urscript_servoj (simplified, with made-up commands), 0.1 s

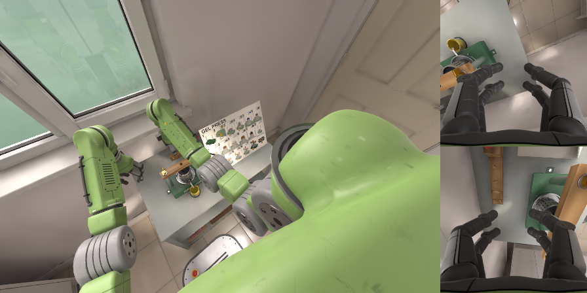R joints -6 13 48 49 131 133 -46, 609 -143 213, 10 0 -99, -99 -5 -10, 51, tips 18 -34 146, 18 33 147, -18 34 147, -18 -34 146. L joints -15 5 66 41 122 146 20, 548 73 236, 0 0 -100, 46 89 0, 34, tips 19 25 146, 18 -26 146, -18 -25 146, -18 26 146. Torso joints 773. Base. Camera 94 -43 851, 47 -36 -81, -61 -79 0
right: servoj([-0.1058, 0.2352, 0.8424, 0.8631, 2.2783, 2.3188, -0.7990])
right: rq_move(151)
right: set_thumb([0.018, -0.034, 0.146])
right: set_index([0.018, 0.033, 0.147])
right: set_middle([-0.018, 0.034, 0.147])
right: set_ring([-0.018, -0.034, 0.146])
left: servoj([-0.2638, 0.0883, 1.1467, 0.7124, 2.1221, 2.5433, 0.3419])
left: rq_move(185)
left: set_thumb([0.019, 0.025, 0.146])
left: set_index([0.018, -0.026, 0.146])
left: set_middle([-0.018, -0.025, 0.146])
left: set_ring([-0.018, 0.026, 0.146])
set_torso([0.773])
set_base([0.000, 0.000, 0.0000])

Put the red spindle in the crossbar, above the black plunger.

right: servoj([-0.0341, 0.2961, 0.6854, 0.9028, 2.4325, 2.0771, -0.7010])
right: set_index([0.018, 0.034, 0.147])
left: servoj([-0.2611, 0.0864, 1.1463, 0.7140, 2.1196, 2.5405, 0.3405])
left: rq_move(184)
set_base([0.000, 0.000, -0.0001])
